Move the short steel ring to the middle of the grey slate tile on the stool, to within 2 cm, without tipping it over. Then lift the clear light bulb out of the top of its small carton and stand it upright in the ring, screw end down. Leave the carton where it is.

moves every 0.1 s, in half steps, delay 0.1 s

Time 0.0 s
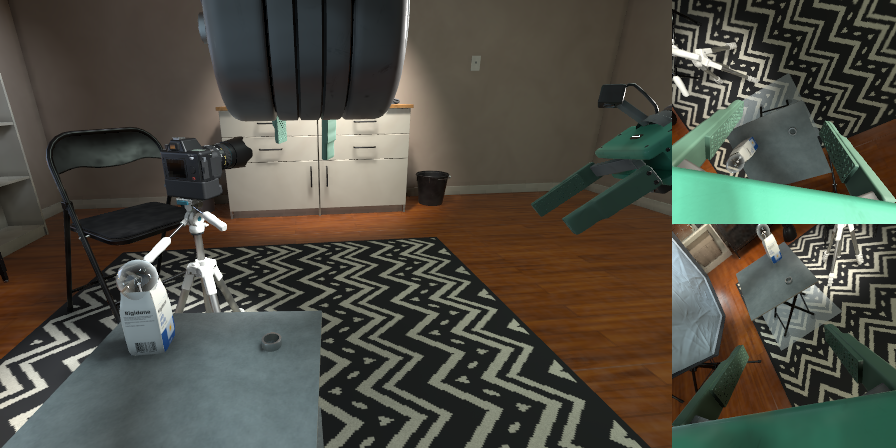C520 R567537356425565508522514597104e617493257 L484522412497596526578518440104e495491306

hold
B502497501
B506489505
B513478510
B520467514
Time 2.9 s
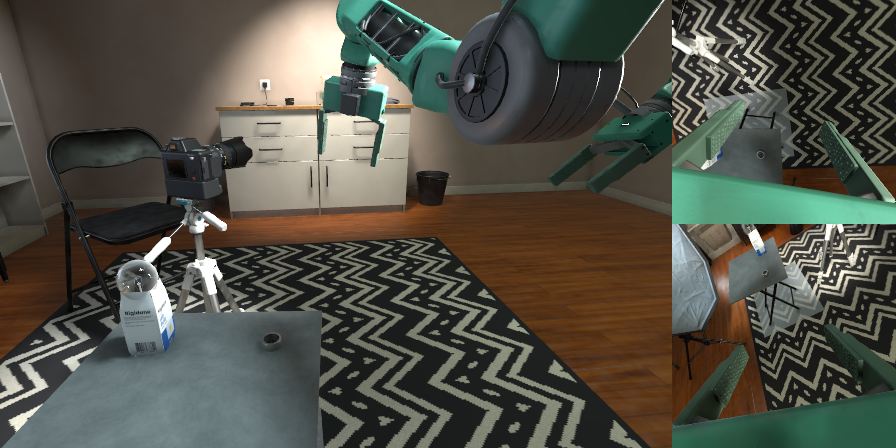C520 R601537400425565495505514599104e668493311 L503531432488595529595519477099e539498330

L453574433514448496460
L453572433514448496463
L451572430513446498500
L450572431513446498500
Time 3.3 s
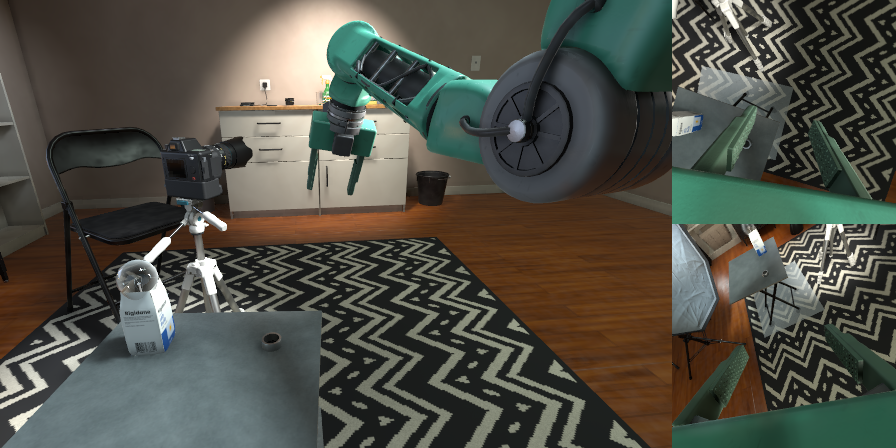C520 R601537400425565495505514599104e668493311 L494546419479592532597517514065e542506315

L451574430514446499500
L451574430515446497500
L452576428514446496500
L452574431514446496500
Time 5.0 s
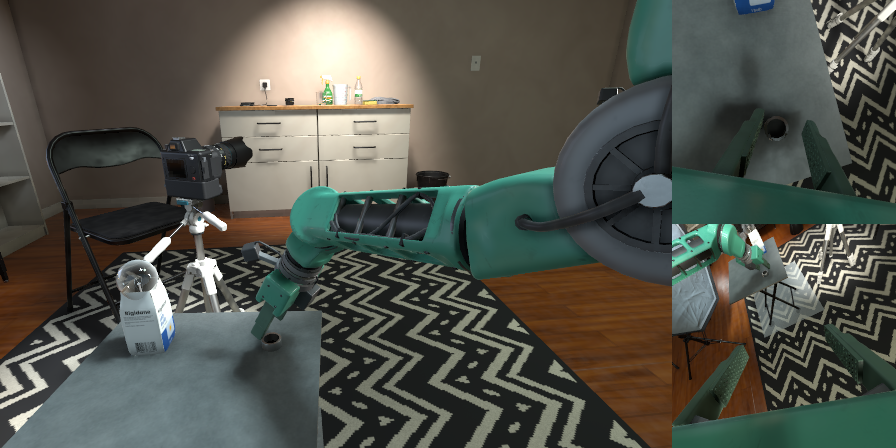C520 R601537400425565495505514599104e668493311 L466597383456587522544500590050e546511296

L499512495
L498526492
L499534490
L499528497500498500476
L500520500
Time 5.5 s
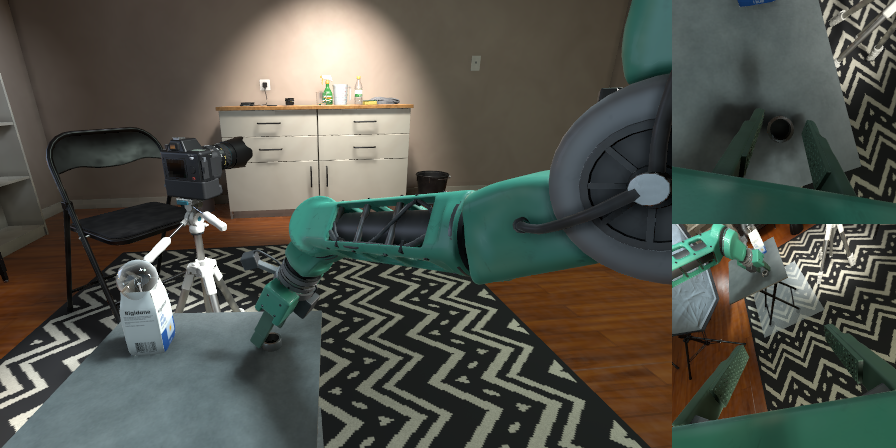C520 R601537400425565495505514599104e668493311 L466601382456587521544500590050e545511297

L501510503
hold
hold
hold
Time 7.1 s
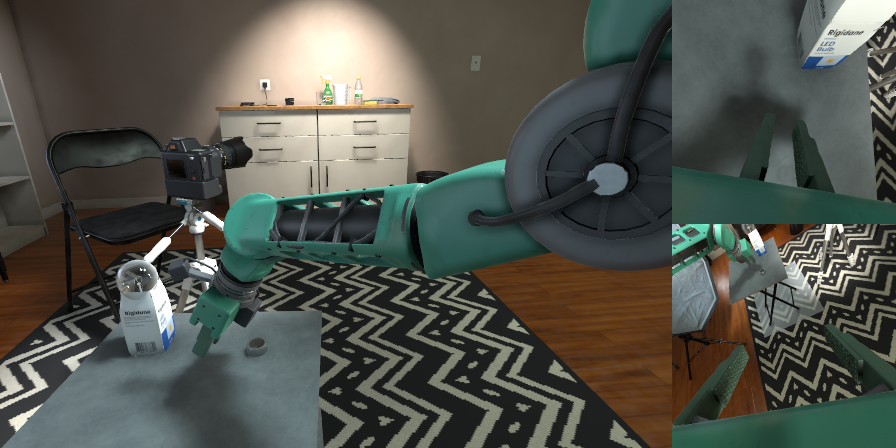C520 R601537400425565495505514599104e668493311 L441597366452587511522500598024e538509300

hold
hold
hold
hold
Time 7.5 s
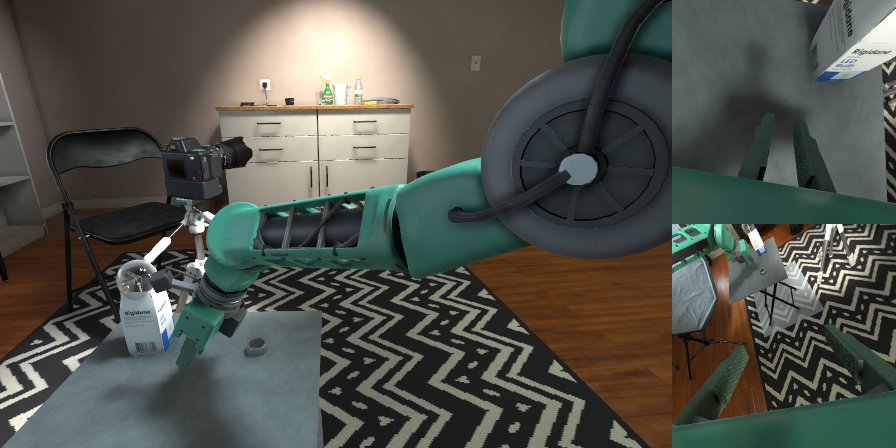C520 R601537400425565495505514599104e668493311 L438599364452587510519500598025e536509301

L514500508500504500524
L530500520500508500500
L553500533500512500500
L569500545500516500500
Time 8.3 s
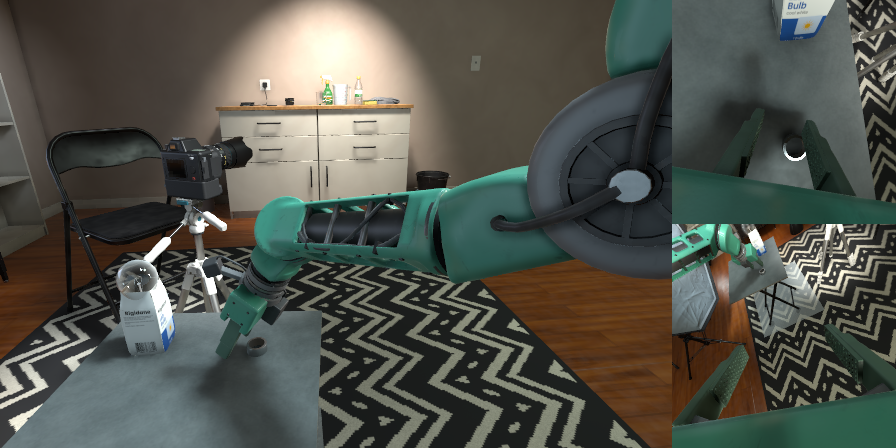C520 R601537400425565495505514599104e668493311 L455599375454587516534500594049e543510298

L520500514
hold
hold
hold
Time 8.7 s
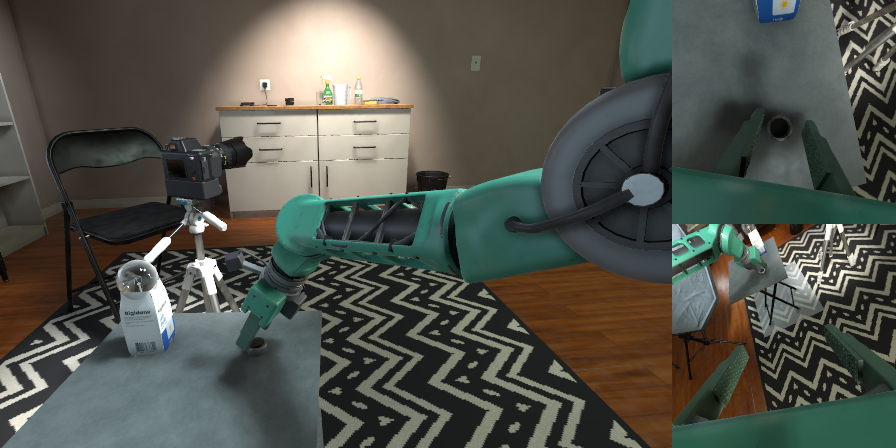C520 R601537400425565495505514599104e668493311 L460599379454587518538500593049e544511297

hold
L497510501
L497518501
L498522499
L500520500500502500476
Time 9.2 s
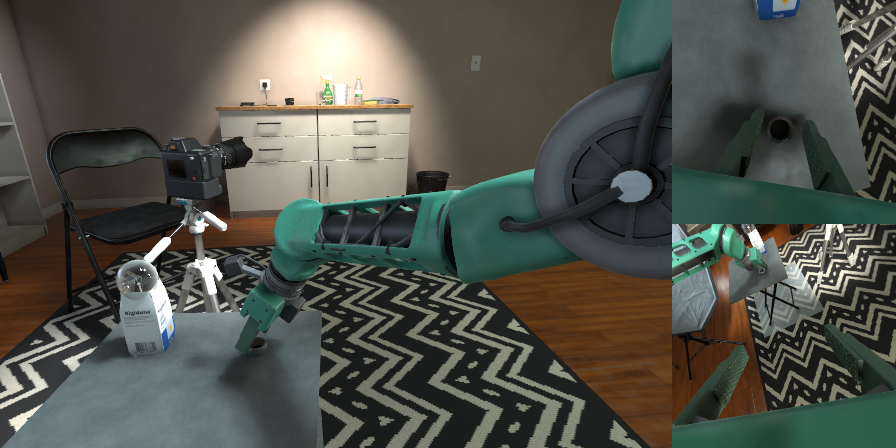C520 R601537400425565495505514599104e668493311 L460601379454587518538500593049e543511298

L500514500
L500508500
hold
L500502500
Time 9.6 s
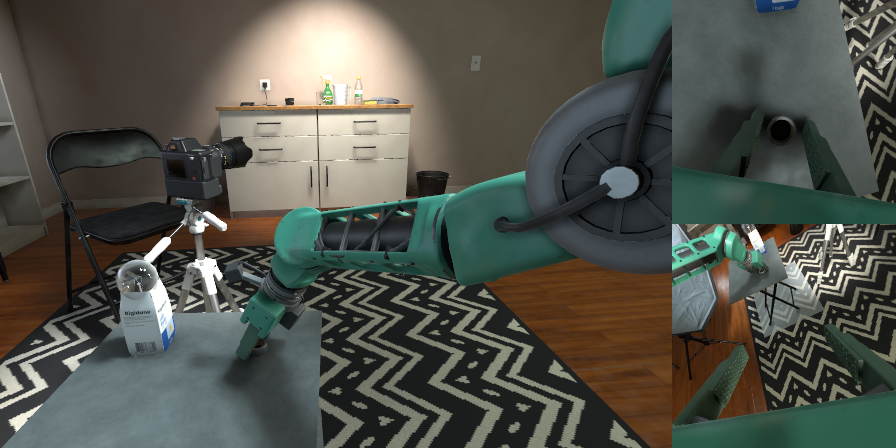C520 R601537400425565495505514599104e668493311 L460604379454587519538500592048e543510299

hold
hold
hold
hold
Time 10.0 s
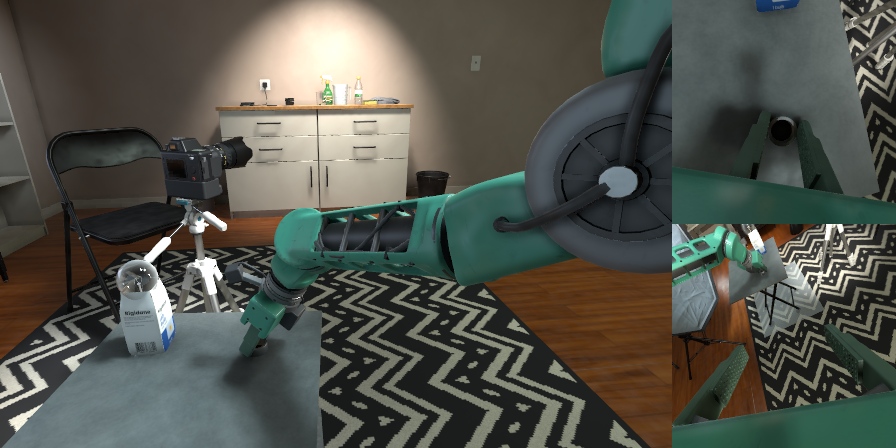C520 R601537400425565495505514599104e668493311 L460604379454587519538500592034e543510299

hold
L495480497500496500500
L487464490500492500500
L458460473500486500500
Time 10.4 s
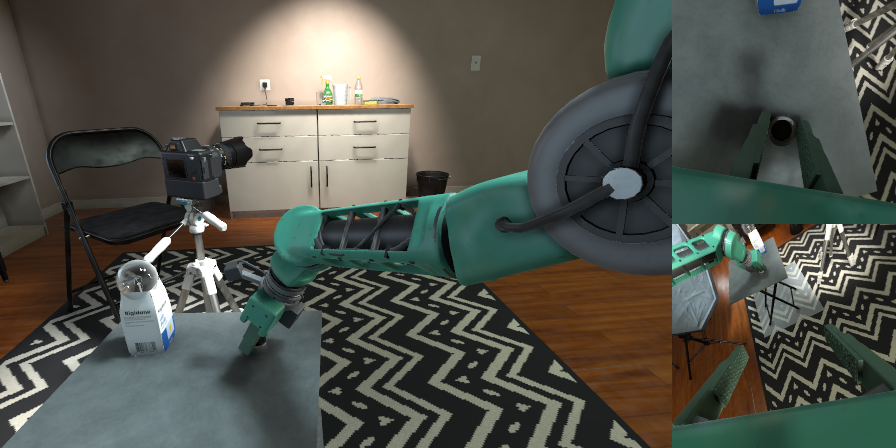C520 R601537400425565495505514599104e668493311 L459601378454587518537500593034e543510299

L428470453500482500500
L405482440500478500500
L403498439500478500500
L428520453500484500500
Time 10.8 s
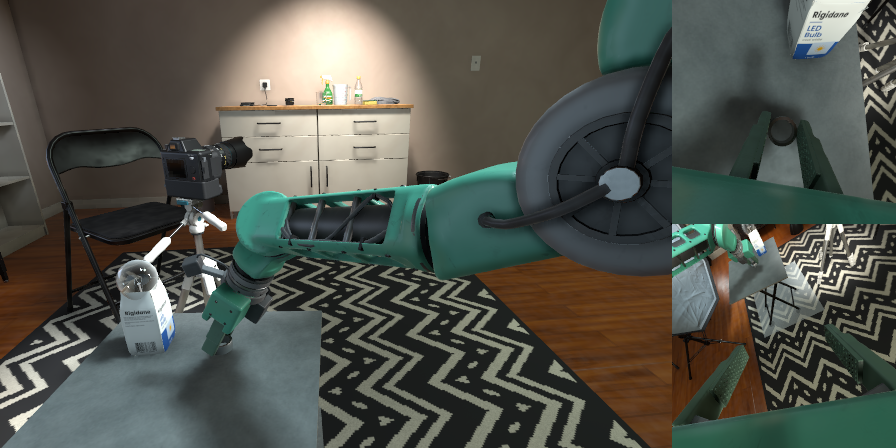C520 R601537400425565495505514599104e668493311 L445596369453587512525500597034e540510299

L454538471
L482540487
L496528495
L502512501
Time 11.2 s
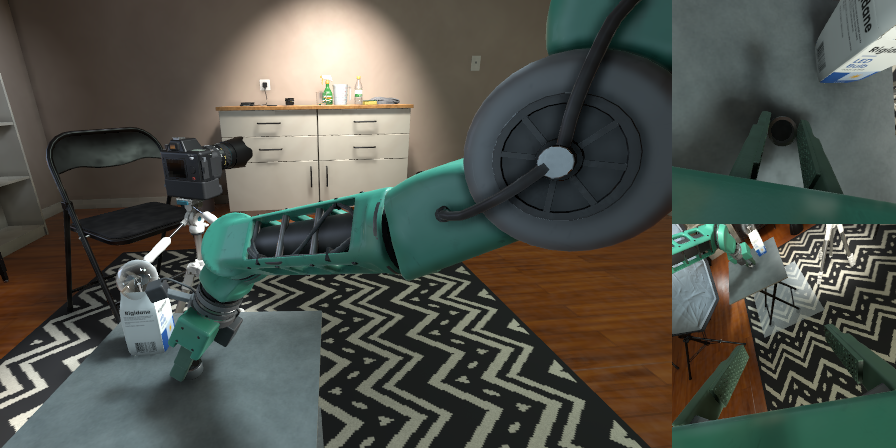C520 R601537400425565495505514599104e668493311 L437603363452587510520500598034e533508302

L502504501500498500500
hold
hold
L500500500500500500516
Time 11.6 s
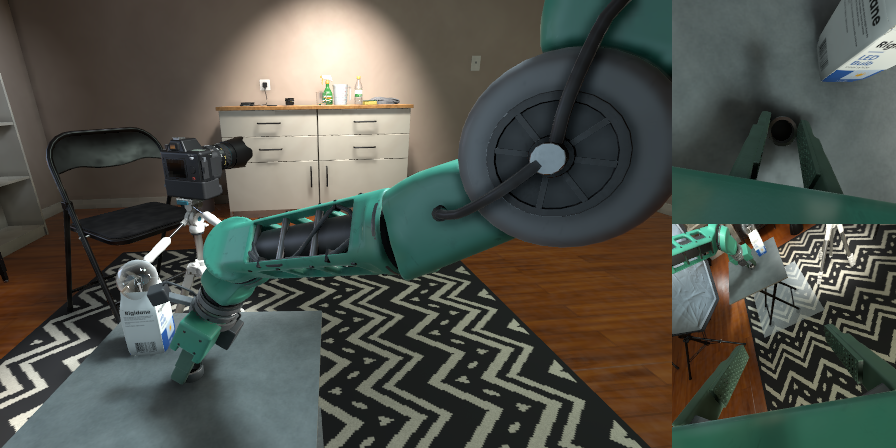C520 R601537400425565495505514599104e668493311 L437604364452587510519500598034e533508303

hold
hold
hold
hold
hold
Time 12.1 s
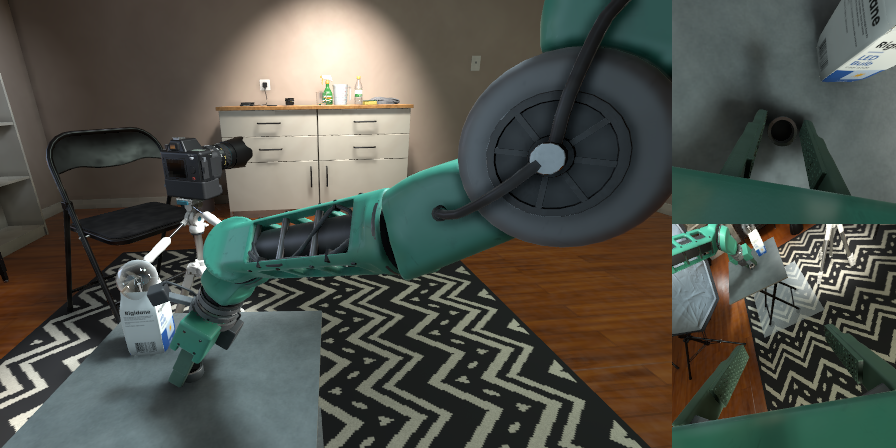C520 R601537400425565495505514599104e668493311 L437604364452587510519500598047e533508303

L500498500500500500536
L500484500
L500464500
L500436500501502503500
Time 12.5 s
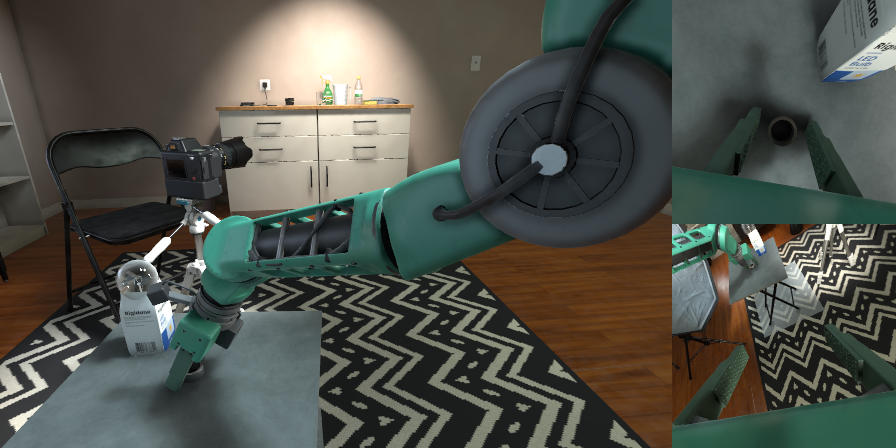C520 R601537400425565495505514599104e668493311 L437603364452587510519500598062e533508302

L497414501
L497398501501500503500
L496392502501500503500
L490392510500500504500
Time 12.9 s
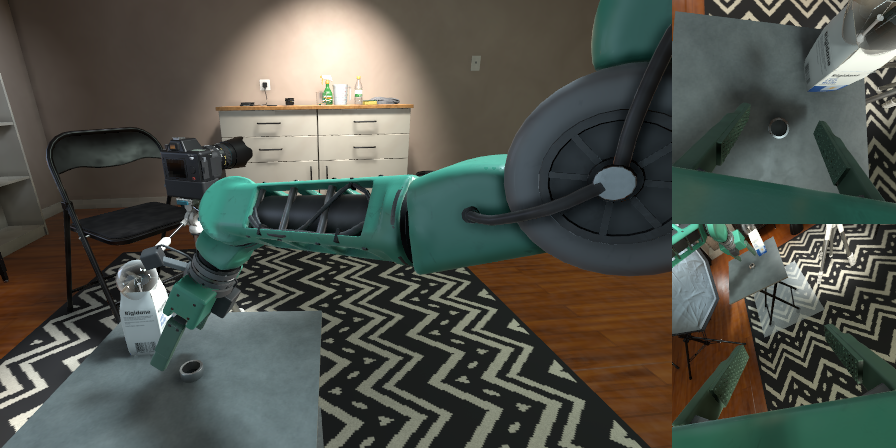C520 R601537400425565495505514599104e668493311 L437587363450586510520500598086e539510298

L476398521
L454418540501500503500
L435440557501500503500
L428472564501500503500
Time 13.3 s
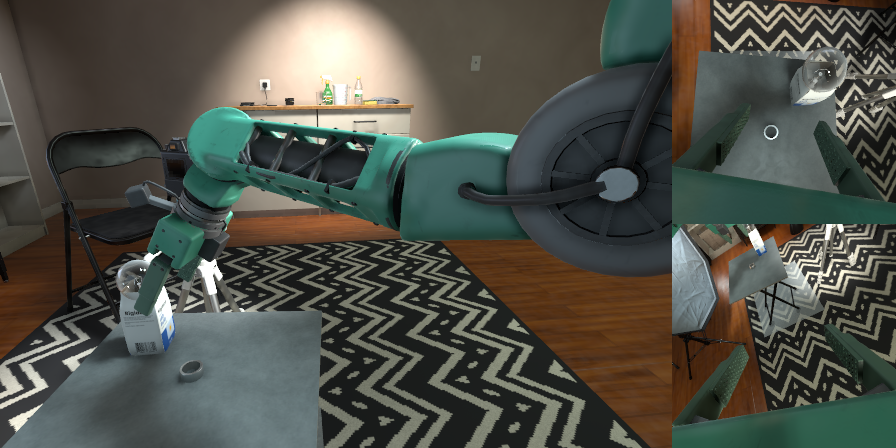C520 R601537400425565495505514599104e668493311 L432567368448585511520500598086e537509300

L431492564501500503500
L446506549501500503500
L463506532
L482504515
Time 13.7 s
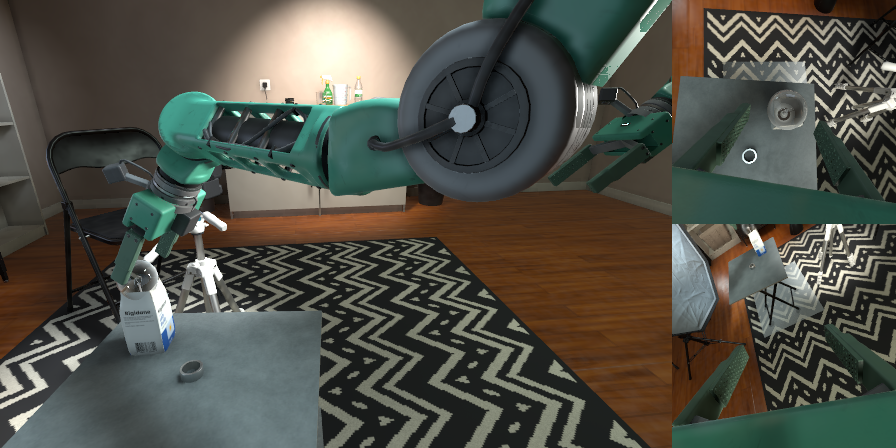C520 R601537400425565495505514599104e668493311 L418564380447584511520500598086e524503311

hold
hold
hold
L496512500500500500492
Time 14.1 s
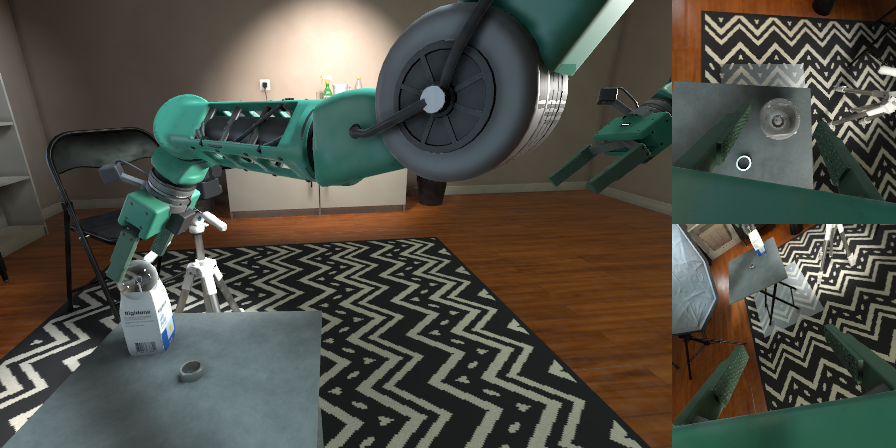C520 R601537400425565495505514599104e668493311 L416564381446584511520500598086e521501313

L493522500
L488530500
L488532500
L490530501
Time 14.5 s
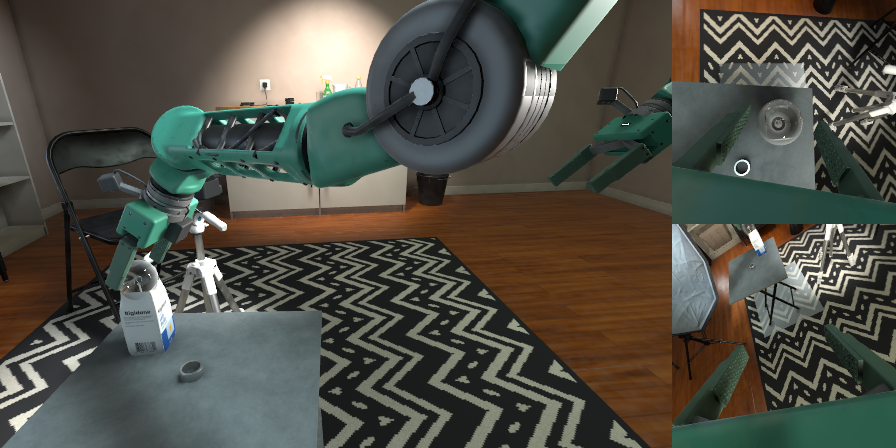C520 R601537400425565495505514599104e668493311 L415569381447584511520500598084e520500314

L493522500500500500474
L496512500
L497506501
hold
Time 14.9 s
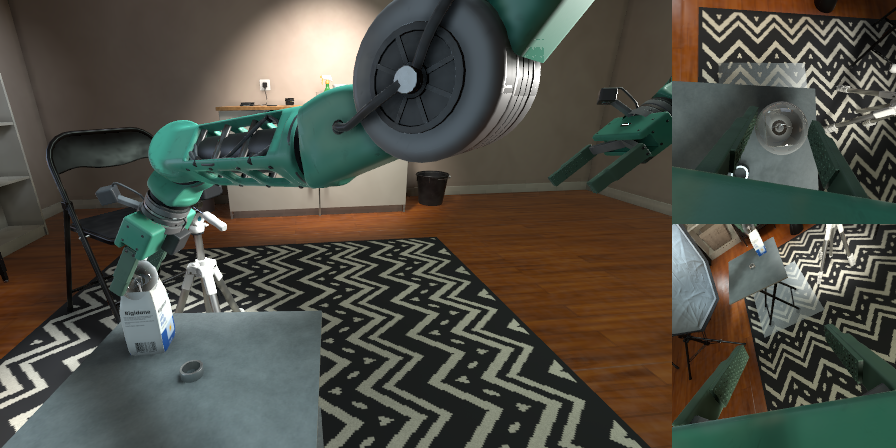C520 R601537400425565495505514599104e668493311 L413572381447584511520500598061e518498315

hold
hold
L500486500
L500466500
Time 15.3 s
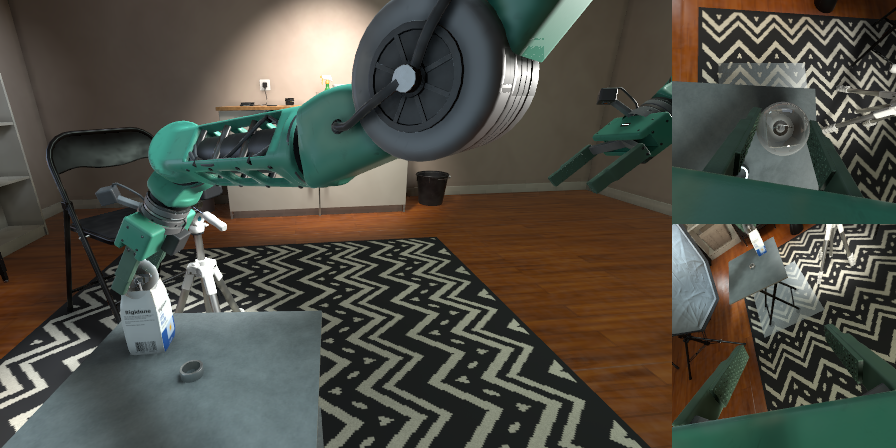C520 R601537400425565495505514599104e668493311 L413572382447584511520500598058e518498316

L499436502
L501416498
L510408490497500501500
L525412480495500501500
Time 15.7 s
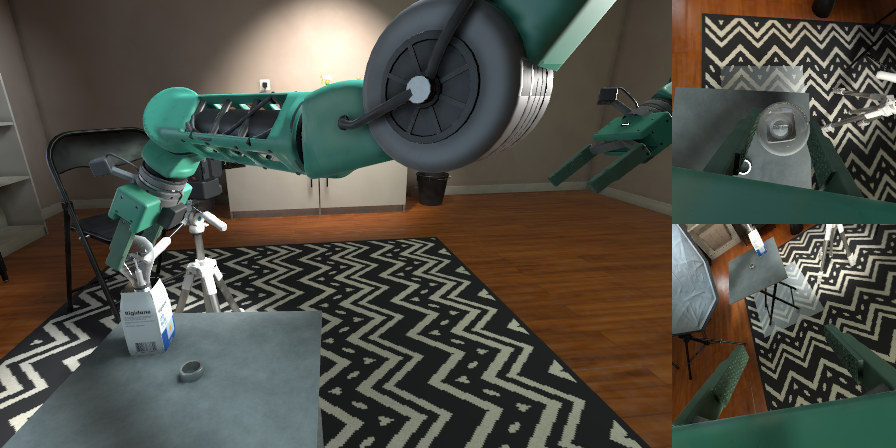C520 R601537400425565495505514599104e668493311 L413559381446584511520500598058e519500314

L551444465490500501500
L572476452483500502500
L584508443478500501500
L581522445477498503500
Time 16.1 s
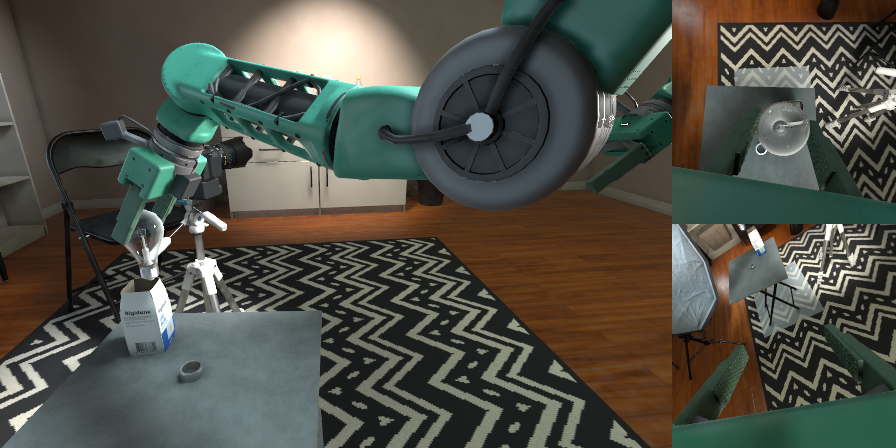C520 R601537400425565495505514599104e668493311 L424549374445584505520508598058e527504309

L565550457477498503500
L548576473477498503500
L529598489477500503500
L514602504480500502500
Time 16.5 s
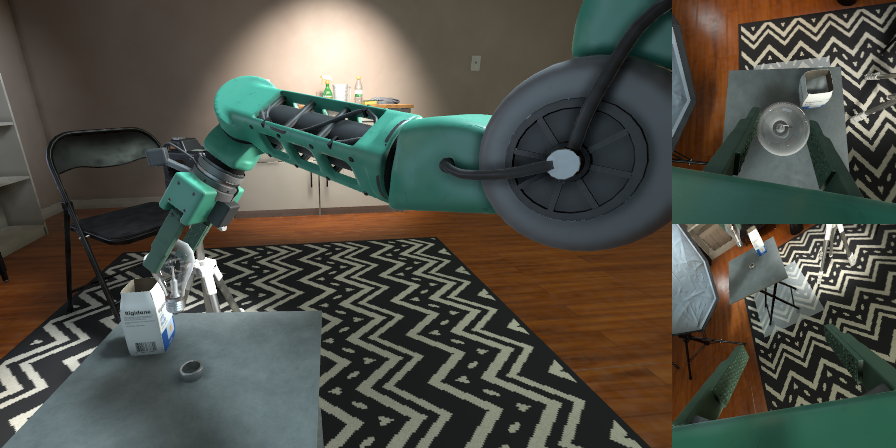C520 R601537400425565495505514599104e668493311 L436560366444582491519523595058e537509303

L504586509485500503500
L500566507492500502500
L501548503
L500538500
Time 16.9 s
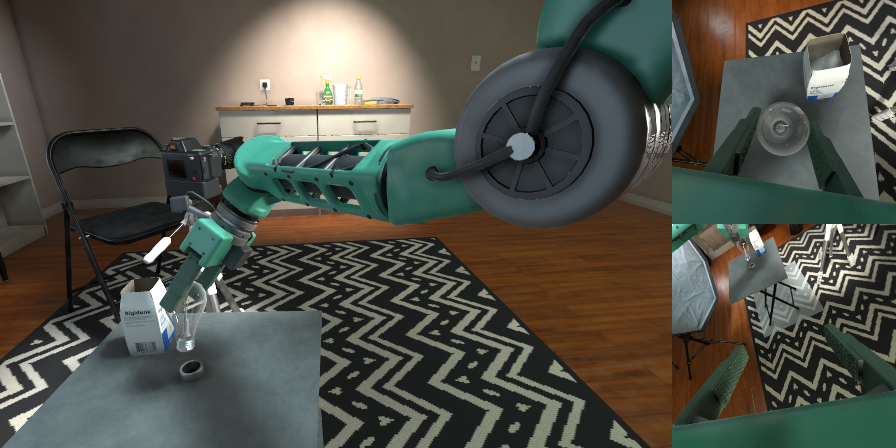C520 R601537400425565495505514599104e668493311 L437577368442580484519532593058e534507307

L500520500500500500500
L500508500
hold
hold
L500500500
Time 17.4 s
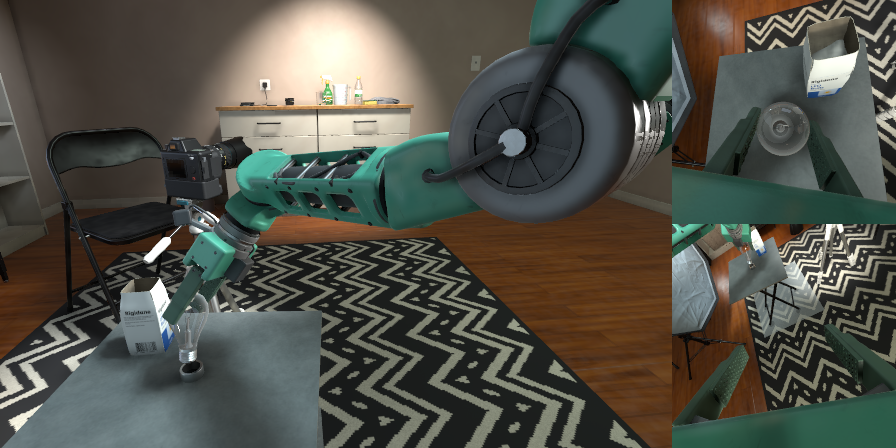C520 R601537400425565495505514599104e668493311 L437581368442580484519533593058e534507308

L500504500
L501508498498500499500
L504512498
L504512498
L503512499
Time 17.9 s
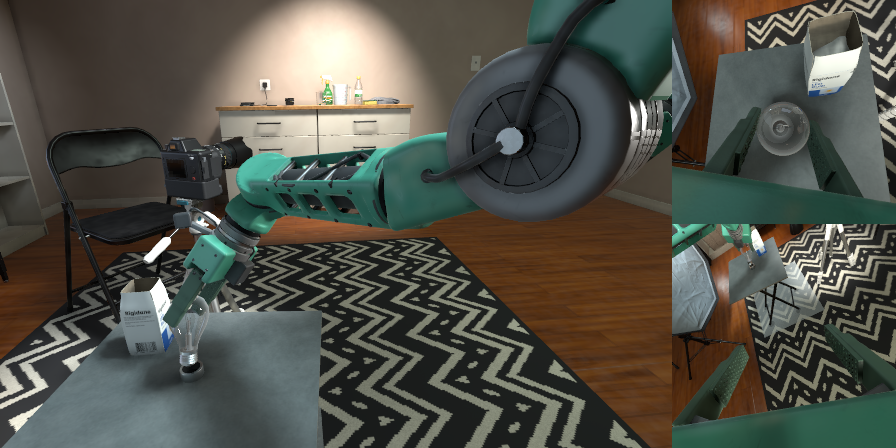C520 R601537400425565495505514599104e668493311 L438582367443580483519533592058e533506309

L500508500
L499504502
hold
L500500504
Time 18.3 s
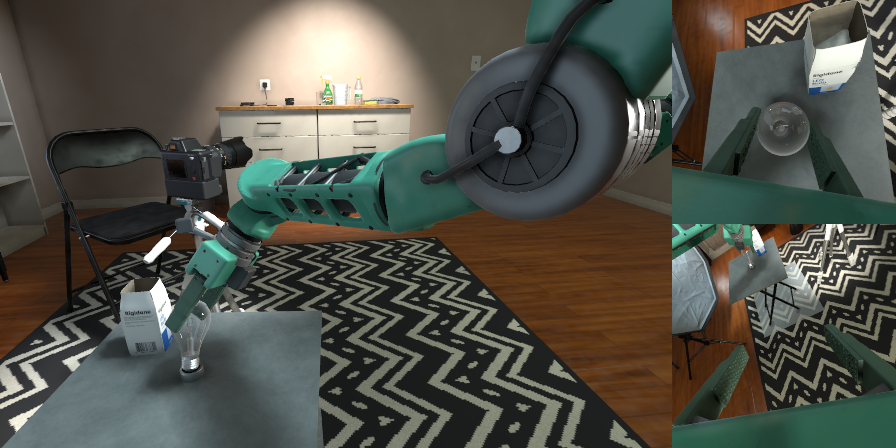C520 R601537400425565495505514599104e668493311 L438584367443580483519533592058e533506309

L500500507
L500500507
L502502504
L501502498507500500500
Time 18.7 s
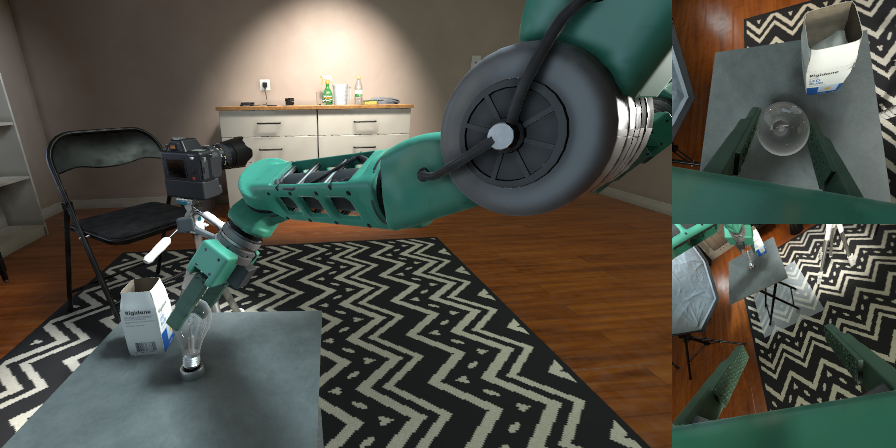C520 R601537400425565495505514599104e668493311 L438584368443580483519533592058e533506310

L500500496513500498500
L499500490515500497500
L498500492515500497500
L498502492515500497500
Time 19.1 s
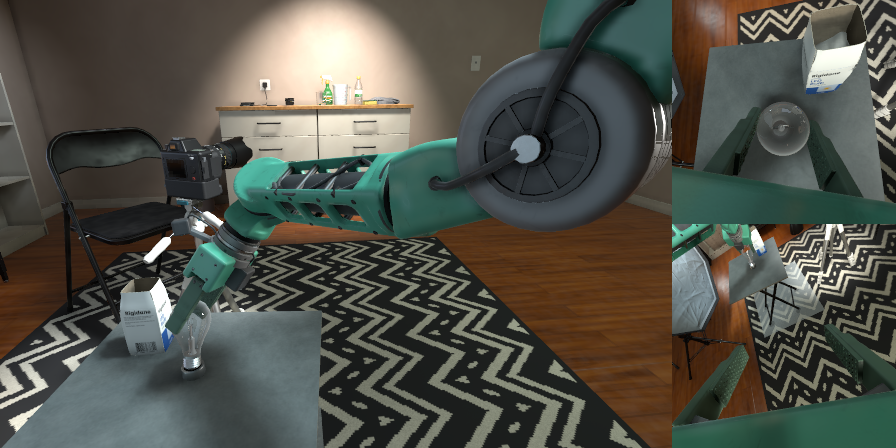C520 R601537400425565495505514599104e668493311 L438584367444582489519525595058e534507307

L498502492514500499500
L500502493514500499500
L501502491515500497500
L498504492515500497500
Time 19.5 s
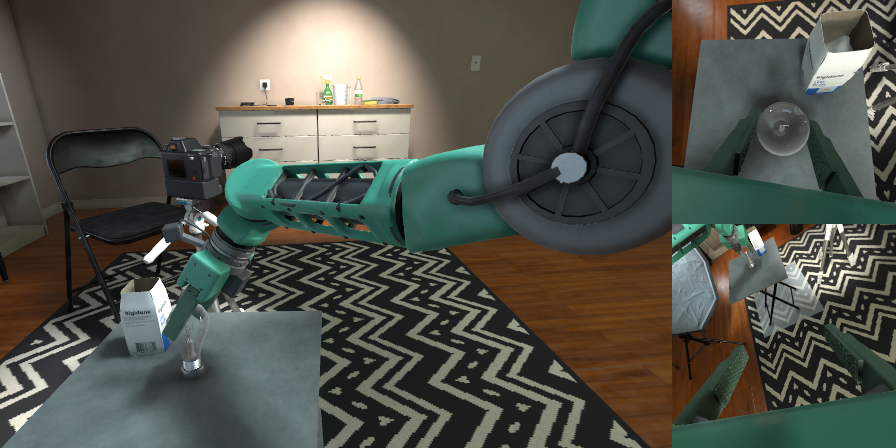C520 R601537400425565495505514599104e668493311 L438584366445583498519515597058e537509302

L498504492514500499500
L500504493512500500500
L501504494510500499500
L499504497
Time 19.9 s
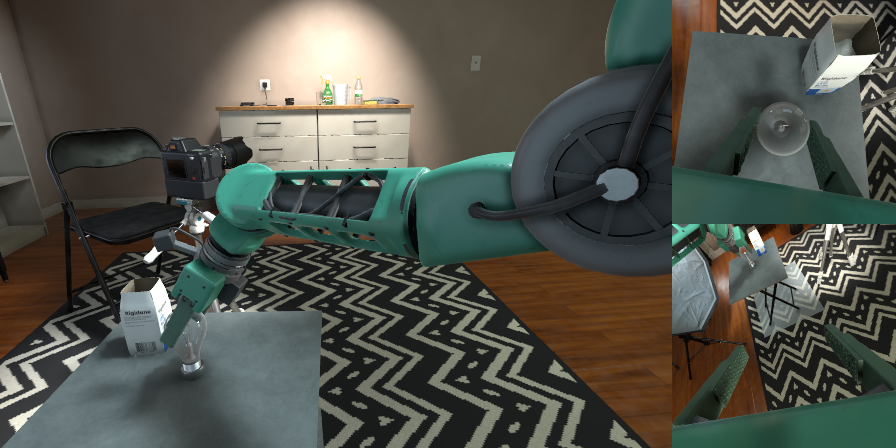C520 R601537400425565495505514599104e668493311 L438585364445584506519506598058e539510299

L498502499503500499500
hold
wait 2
L500500500500500500518
hold
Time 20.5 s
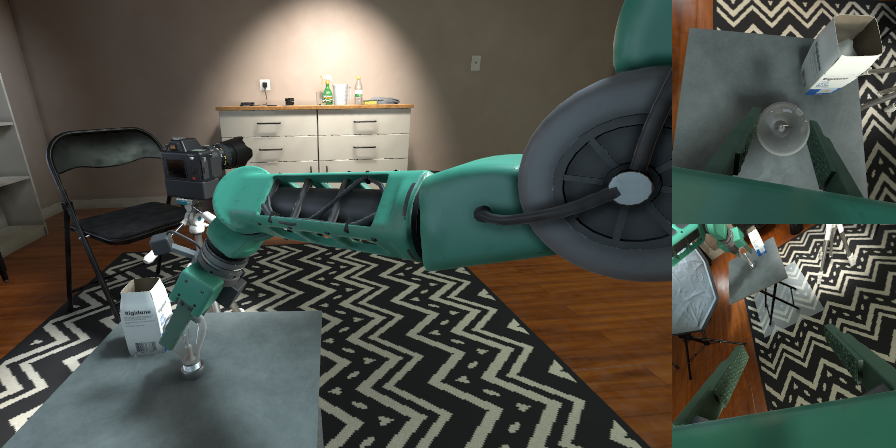C520 R601537400425565495505514599104e668493311 L437586364446584507519504598058e540510298

hold
hold
hold
hold
hold
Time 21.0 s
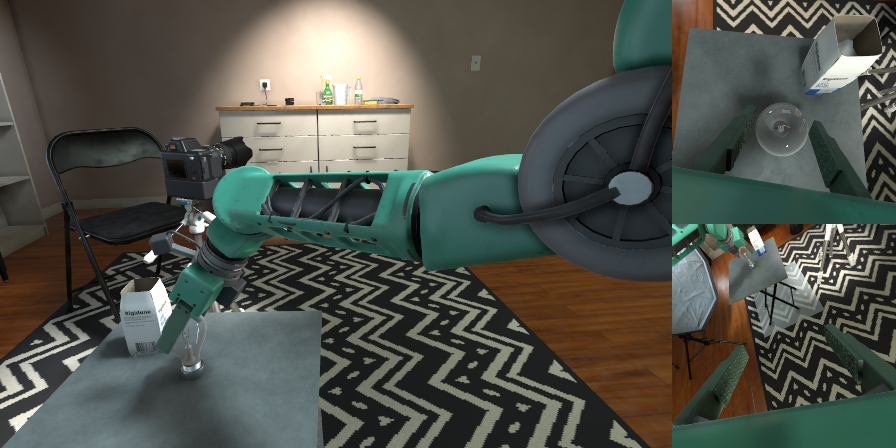C520 R601537400425565495505514599104e668493311 L437585364446584507519504598074e540510298

hold
L505494499500500500511
L513482498
L523464497
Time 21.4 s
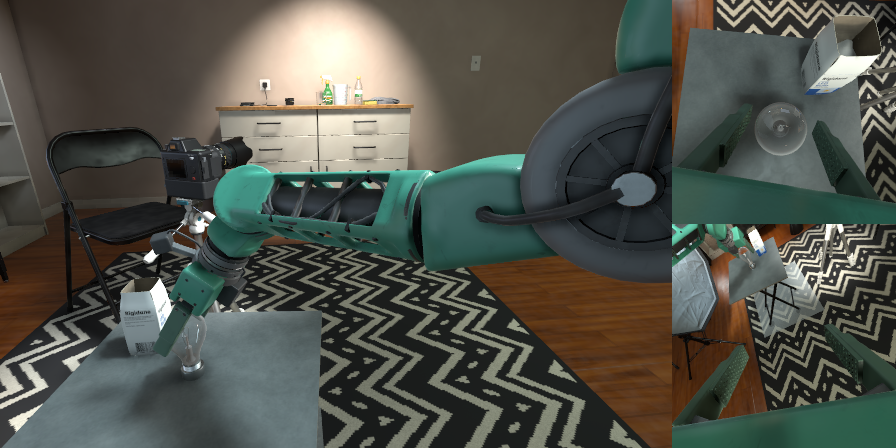C520 R601537400425565495505514599104e668493311 L438585364446584507519504598085e540510297

L531440495
L534424494
L530418497
L523426497
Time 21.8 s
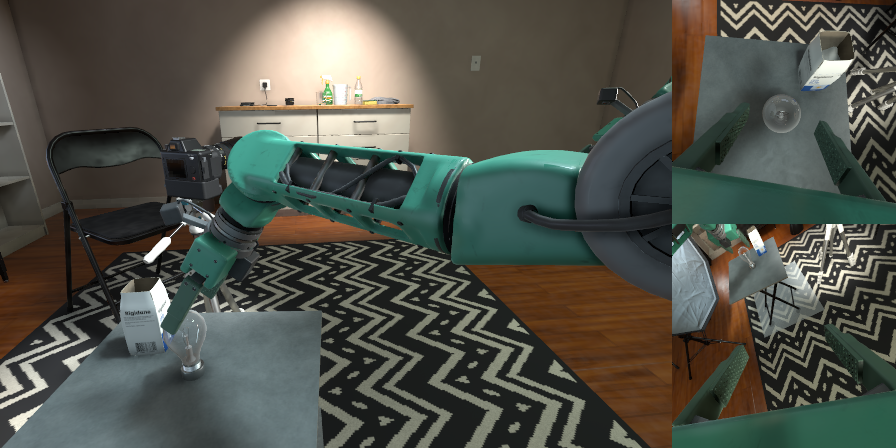C520 R601537400425565495505514599104e668493311 L444573363446584508520504598087e546511293

L514442499
L510466499
L504484500
hold
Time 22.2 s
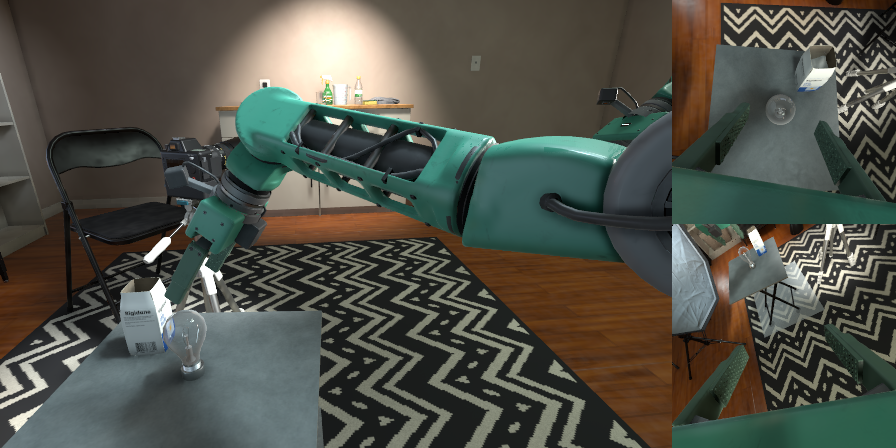C520 R601537400425565495505514599104e668493311 L447562363446584508519504598087e548512291

hold
hold
hold
hold
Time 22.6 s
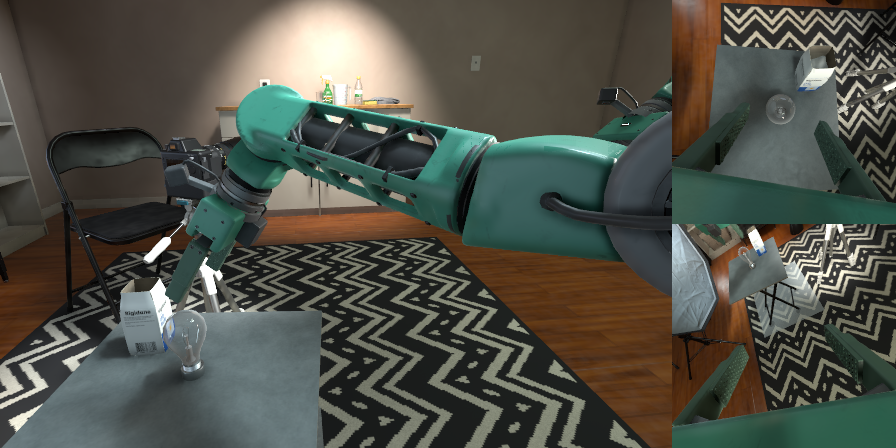C520 R601537400425565495505514599104e668493311 L447562363446584507519504598087e548512291

hold
hold
hold
hold
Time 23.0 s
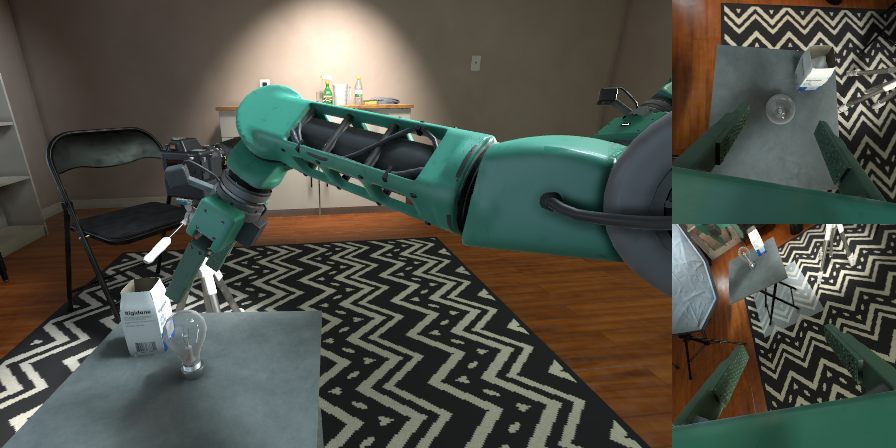C520 R601537400425565495505514599104e668493311 L447562363446584507519504598087e548512291

done
